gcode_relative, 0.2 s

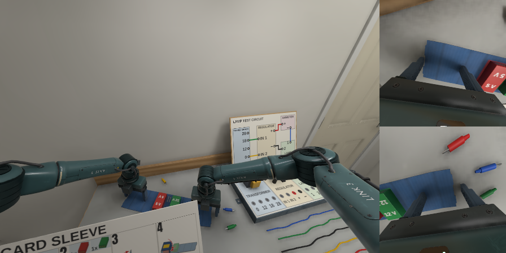R 424 -112 17, -1 -3 -100, -31 -95 3, 85. L 528 202 18, 1 4 -100, -31 -95 -4, 88. Base. Camera 120 -10 593, 88 -10 -47, -11 -99 0

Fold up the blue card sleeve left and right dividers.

T1 G91 G1 X0.9 Y2.0 Z-3.7 A1.4 B-0.3 C0.0 S87.5
T2 G91 G1 X-1.5 Y-2.8 Z-4.4 A-1.7 B0.1 C0.0 S87.9
